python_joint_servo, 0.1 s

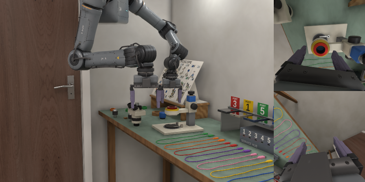R joints -22 -3 20 122 21 -102 34, 270 -380 248, 0 0 -100, -96 -27 0, 94. L joints 51 34 -96 100 -65 -36 77, 321 144 169, 0 0 -100, 95 30 0, 86. Torso joints 703. Base. Camera 511 -1732 528, -20 97 -16, 98 20 0
right.servo_j([-0.375, -0.061, 0.346, 2.131, 0.361, -1.772, 0.602])
right.gripper.move(0.094)
left.servo_j([0.888, 0.599, -1.679, 1.749, -1.140, -0.630, 1.345])
left.gripper.move(0.086)
torso.move(0.703)
base.move(0.000, 0.000, 0.000)

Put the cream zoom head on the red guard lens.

right.servo_j([-0.376, -0.061, 0.345, 2.131, 0.361, -1.772, 0.603])
left.servo_j([0.865, 0.663, -1.672, 1.902, -1.196, -0.690, 1.490])
